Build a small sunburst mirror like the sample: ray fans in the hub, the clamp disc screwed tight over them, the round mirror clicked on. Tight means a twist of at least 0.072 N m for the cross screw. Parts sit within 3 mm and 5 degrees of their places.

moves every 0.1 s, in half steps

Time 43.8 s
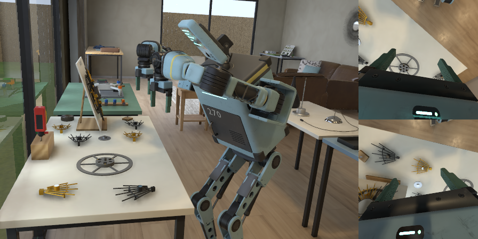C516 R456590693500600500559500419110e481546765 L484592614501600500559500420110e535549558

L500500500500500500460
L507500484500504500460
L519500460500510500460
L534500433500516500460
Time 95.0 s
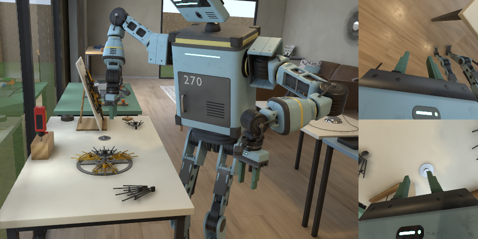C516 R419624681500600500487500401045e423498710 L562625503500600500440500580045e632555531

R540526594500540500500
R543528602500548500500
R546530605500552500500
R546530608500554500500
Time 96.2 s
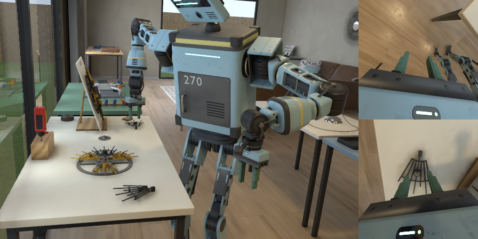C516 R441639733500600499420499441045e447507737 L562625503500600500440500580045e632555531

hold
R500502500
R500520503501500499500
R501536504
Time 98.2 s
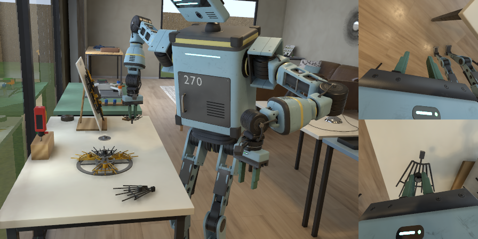C516 R438633719501600501410501456019e446504735 L562625503500600500440500580045e632555531

R471480380499542499500
R471490375500546500500
R471494375500550500500
R472494376499552501500
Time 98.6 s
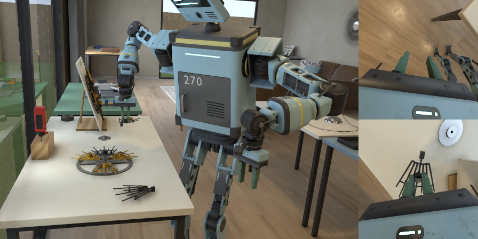C516 R431631692501600501400501491019e442513737 L562625503500600500440500580045e632555531

R472496376500554500500
R478496376500556500500
R485496374500556500500
R495494373500558500500
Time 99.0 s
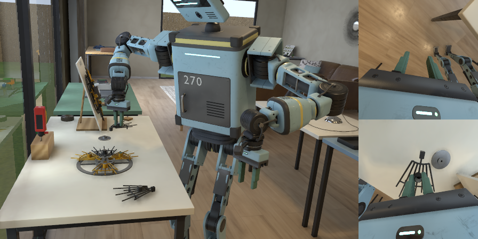C516 R427631664501600501405500532019e427528728 L562625503500600500440500580045e632555531

R500496373500558500500
R509496373500558500500
R516496374500558500500
R526494375500558500500
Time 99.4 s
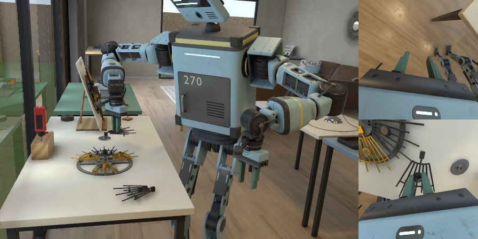C516 R430630636501600501428500569019e411541707 L562625503500600500440500580045e632555531

R530496376500556500500e454538369
R534496378500554500500
R534496378500550500500
R536500376500548500500
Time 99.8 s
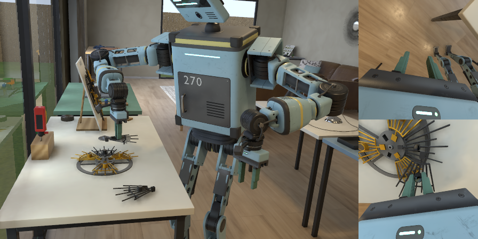C516 R437629609501600501460500592019e404549678 L562625503500600500440500580045e632555531

R536506379500546500500
R535522386500540500500
R529536398500534500500e523532392
R520550433499524501500e523530427
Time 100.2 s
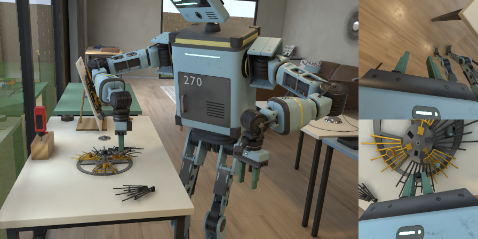C516 R445635585501600501487499599019e407557651 L562625503500600500440500580045e632555531

R508552469499514501500
R501536496
R499512501
R499502501
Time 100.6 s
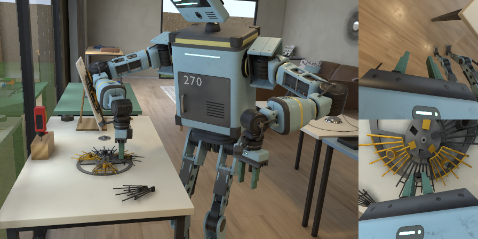C516 R445641584500600501491500600019e409560647 L562625503500600500440500580045e632555531

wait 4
R499500501
hold
hold
hold
R500502500
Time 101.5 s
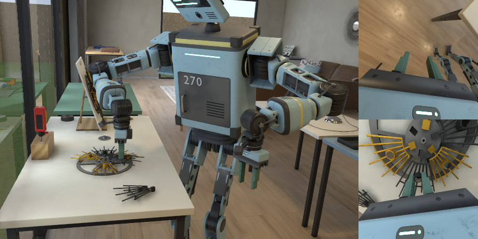C516 R445641584500600501491499600019e409560647 L562625503500600500440500580045e632555531

R499506499
R500510497
R500510497
R499510499
